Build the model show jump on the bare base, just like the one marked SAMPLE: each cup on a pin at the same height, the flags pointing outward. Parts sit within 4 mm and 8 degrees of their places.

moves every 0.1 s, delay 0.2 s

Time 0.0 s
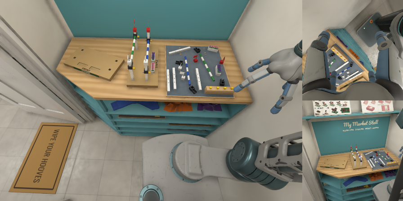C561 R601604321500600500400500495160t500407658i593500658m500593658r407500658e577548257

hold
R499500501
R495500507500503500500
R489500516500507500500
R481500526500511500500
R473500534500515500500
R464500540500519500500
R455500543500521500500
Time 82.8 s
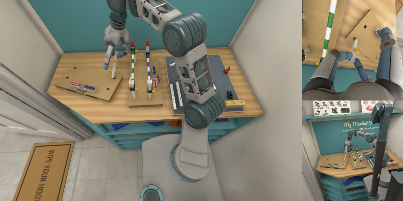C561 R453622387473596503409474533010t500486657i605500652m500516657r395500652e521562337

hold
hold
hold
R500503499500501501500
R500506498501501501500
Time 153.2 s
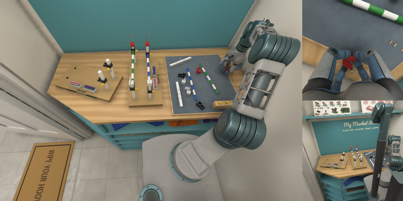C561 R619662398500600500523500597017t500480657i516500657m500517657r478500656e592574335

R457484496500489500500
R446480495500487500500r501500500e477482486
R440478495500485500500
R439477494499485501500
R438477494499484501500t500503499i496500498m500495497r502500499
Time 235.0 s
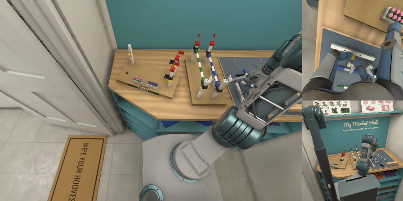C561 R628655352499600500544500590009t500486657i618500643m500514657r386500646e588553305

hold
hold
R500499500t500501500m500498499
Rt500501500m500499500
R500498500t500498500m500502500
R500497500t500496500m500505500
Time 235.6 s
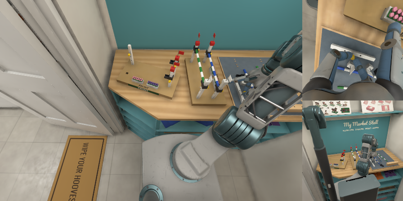C561 R628656352500600500544500590009t500486657i618500643m500514657r386500646e588553306

R499492498t500492500i502500499m500508500r497500498
R499487495500502500500t500493500i503500497r494500496
R500492488500514500500i504500496m500504500r493500495
R500500482499528500500i504500496r494500495
R500508480499539500500r496500496e497497491
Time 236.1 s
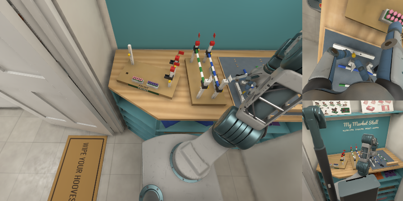C561 R628652351500600500547500588024t500478657i620500642m500522658r382500643e587552304

R500512481500545500500i502500498
R500514480500548500500
R500515482500546500500r499500499
R500517484500536500500
R500518485500525500500
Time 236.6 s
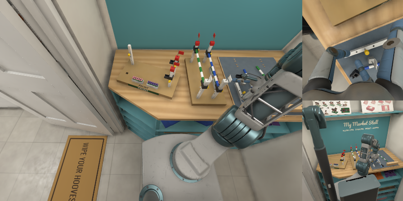C561 R628658339500600500597500522026t500477657i624500638m500522657r377500638e585550300

R500515490500513500500
R500510496
R500505499
hold
hold
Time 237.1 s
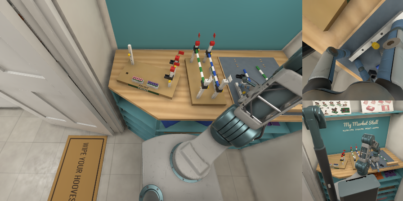C561 R628665335499600500600501499026t500477657i624500638m500522657r376500638e587551301

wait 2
Rt500505500m500496500
hold
Rt500505500m500495500
Rt500505500m500495500
Rt500505500m500495500
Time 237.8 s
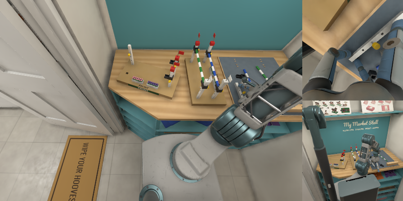C561 R628665335500600500600500499017t500482657i624500638m500519657r376500638e587551301

Rt500505500m500495500
Rt500501500m500499500
Rt500502498i499500501m500497498r502500502
Ri497500502r503500503
Rt500503499i497500503m500496498r504500503
R499494500i497500503r505500504
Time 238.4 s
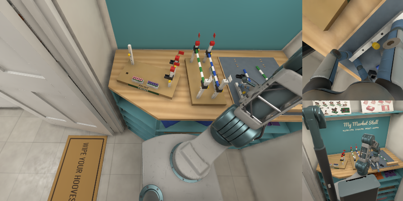C561 R628665335500600500600500499011t500485657i624500639m500516658r377500639e587551301

R500484501i495500504r505500504
R500470502i497500502r503500502
R500457504r502500502
R500450508i498500501
R500449514
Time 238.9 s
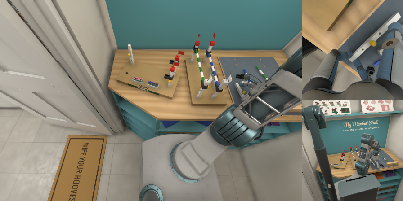C561 R628658335500600500600500499011t500486658i618500643m500516658r383500643e583550298

R500454524
R500463536499500500500
R501473545
R501483551
R501487548
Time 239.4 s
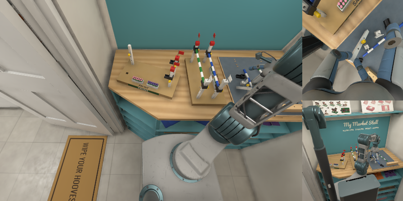C561 R628632348500600500600500499011t500486658i616500644m500516658r383500644e578549302

R500486539
R500485525
R500486511
R500490503
hold
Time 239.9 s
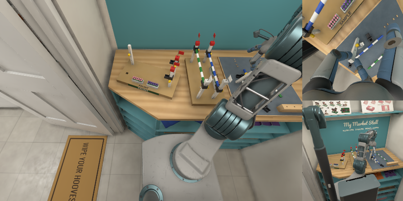C561 R628624367500600499600500499011t500486658i616500644m500516658r384500644e581552313

hold
hold
hold
hold
hold
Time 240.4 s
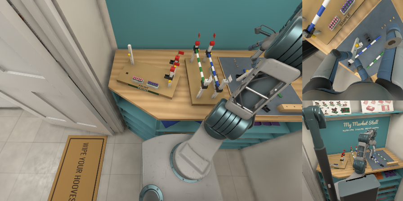C561 R628622368500600500600500499011t500486658i616500644m500516658r384500644e581552313

hold
hold
R500490500t500505498i498500502m500493497r503500502
R500477500t500505497i497500503m500492496r505500504e502500497
R500460500i495500503r506500505
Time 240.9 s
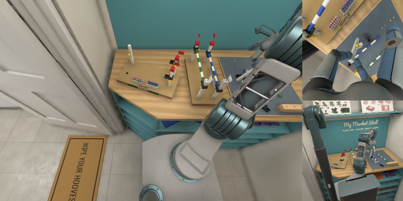C561 R628621368500600499600500499011t500486658i616500644m500516658r384500645e581552313

R500447499i493500505r506500504
R497439500500499500500m500492497r502500501
R492438498500496500500i494500504
R475447495500487500500r502500501
R458460492499478500500r504500503
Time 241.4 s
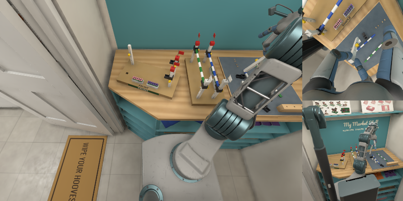C561 R628596368500600500600500500010t500486657i609500650m500515657r390500649e584554316

R445477489499470500500
R441492488499465501500
R440500488499463501500i499500501m500492496r499500499
R440502488500462501500
R441503488500461501500
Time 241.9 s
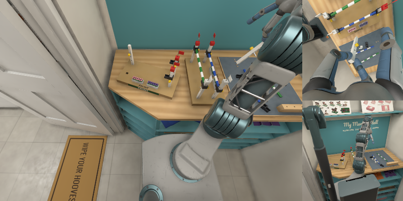C561 R603581363501600500588499548010t500486657i606500652m500515658r394500652e569549305

R442503488499460501500i500500499r501500500e486499472
R443502489499459501500i501500499r503500501
R444502489500458501500
R444503490500458501500t500505498i499500500r502500501
R444504492499457501500
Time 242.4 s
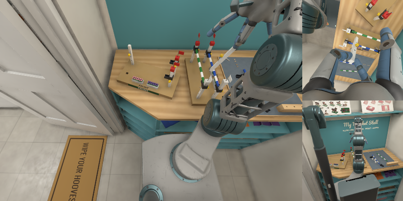C561 R575583357501600500540499591010t500486657i605500652m500515658r393500651e561548293

R445506496499457501500
R445507499499457501500
R444510503500458501500
R443512508500459501500
R443515514500463500500
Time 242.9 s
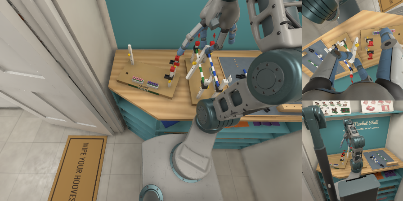C561 R543585353501600500456500590010t500486657i604500652m500515658r395500652e559549290

R442518519500468500500
R443522525500477501500
R445525531500486501500
R448526536500492501500
R450528539500496501500
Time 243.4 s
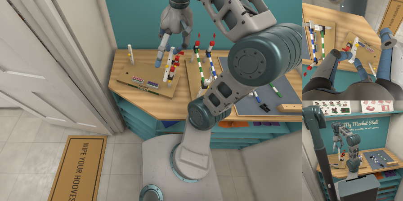C561 R513595363501600500415501553010t500486657i604500652m500515658r395500652e547548306

R452528540502497502500
R455528539505498504500
R463524533507499508500
R470519527509499513500
R475517523509499515500
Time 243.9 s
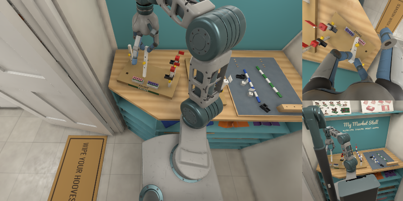C561 R488609383497600503411496546010t500486657i604500652m500515658r395500652e531551323

R476519522508497514500
R475522522506494511500
R481520517502494506500
R491514510498497502500
R497507504497499500500
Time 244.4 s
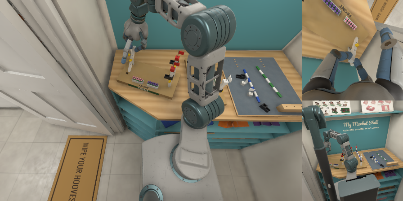C561 R473619395476596514411473538010t500486657i604500652m500515658r395500652e530554329

hold
hold
hold
hold
hold
